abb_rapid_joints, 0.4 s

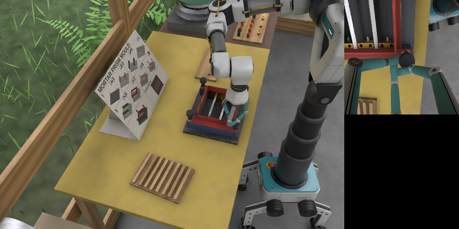R joints 77 11 -88 102 -105 92 139, 364 116 100, 2 1 -100, -67 74 -1, 17, tips 0 -9 197, -20 2 188, -7 -14 194. Torso joints 448. Base. Camera 536 1020 1166, 5 -67 -74, -100 -3 -4
MoveAbsJ [76.6,10.5,-88.1,102.4,-104.6,91.9,139.0], vmax, fine, tool0;
g_MoveTo 17.1;
Set_thumb [0.0,-9.5,196.6];
Set_index [-19.7,1.7,188.4];
Set_middle [-6.6,-14.2,193.5];
Set_torso [448.5];
Set_base [0.0,0.0,0.0];

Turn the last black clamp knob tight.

MoveAbsJ [74.6,10.3,-86.4,103.7,-105.7,94.2,163.4], vmax, fine, tool0;
g_MoveTo 32.0;
Set_thumb [0.0,14.0,186.6];
Set_index [-22.7,-13.2,183.0];
Set_middle [22.4,-12.9,180.5];
Set_base [-0.1,0.0,0.0];
